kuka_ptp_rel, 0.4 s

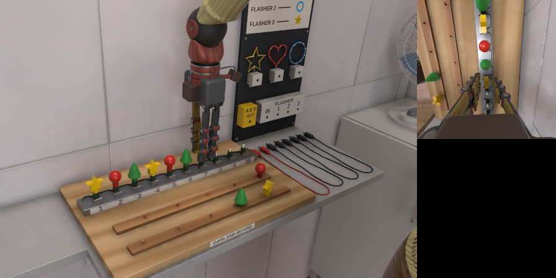R joints -19 32 22 84 0 42 -83, 632 211 86, 0 0 -100, 98 21 0, 31. Torso joints 251. Camera -124 525 518, 82 -36 -45, -38 -92 5

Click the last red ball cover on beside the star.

PTP_REL {A1 0.02, A2 -0.73, A3 -0.32, A4 0.22, A5 -0.02, A6 0.86, A7 -0.01}
GRIP(30.4)
